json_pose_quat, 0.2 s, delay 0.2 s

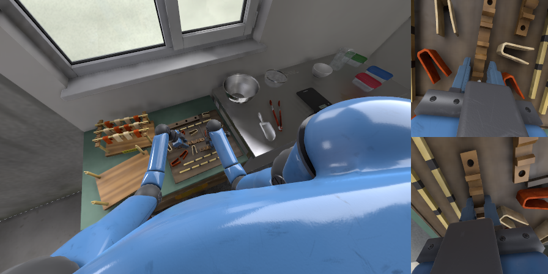R 447 -219 21, -1 0 -100, 100 -8 -1, 20. L 526 -65 30, -3 -43 -90, -100 5 0, 34. Base. Camera 92 -26 827, 47 -19 -86, -38 -92 0
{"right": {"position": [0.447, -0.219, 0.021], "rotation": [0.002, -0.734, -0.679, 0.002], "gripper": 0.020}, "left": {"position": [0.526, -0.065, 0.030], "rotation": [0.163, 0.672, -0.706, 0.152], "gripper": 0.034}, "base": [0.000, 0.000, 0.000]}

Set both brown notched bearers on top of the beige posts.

{"right": {"position": [0.446, -0.219, 0.022], "rotation": [0.000, -0.734, -0.679, 0.000], "gripper": 0.000}, "left": {"position": [0.525, -0.064, 0.026], "rotation": [0.162, 0.672, -0.706, 0.152], "gripper": 0.000}}
